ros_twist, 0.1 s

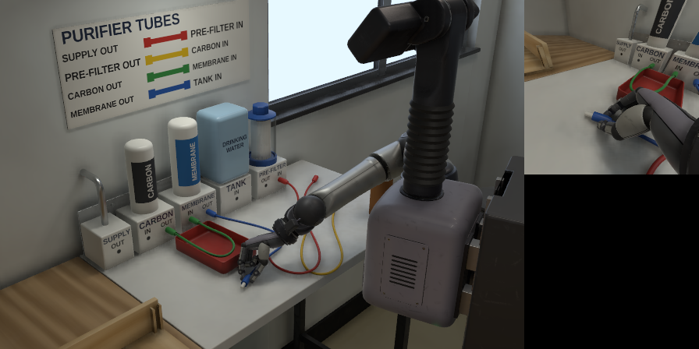R 423 -66 11, -4 64 -76, 100 6 0, 3, tips 14 27 104, 14 48 106, 5 37 55, -9 34 50. Base. Camera -151 869 767, 45 -79 -42, -87 -49 -1

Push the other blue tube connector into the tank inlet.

twist: {linear: {x: 0.002, y: -0.011, z: 0.036}, angular: {x: 0.00, y: 0.00, z: 0.00}}
gripper: {position: 0.001}
thumb: {thumb_x: 0.000, thumb_y: 0.000, thumb_z: 0.000}
index: {index_x: 0.000, index_y: 0.000, index_z: 0.000}
middle: {middle_x: 0.000, middle_y: 0.000, middle_z: 0.000}
ring: {ring_x: 0.000, ring_y: 0.000, ring_z: 0.000}
cmd_vel: {linear: {x: 0.000, y: 0.000}, angular: {z: 0.00}}
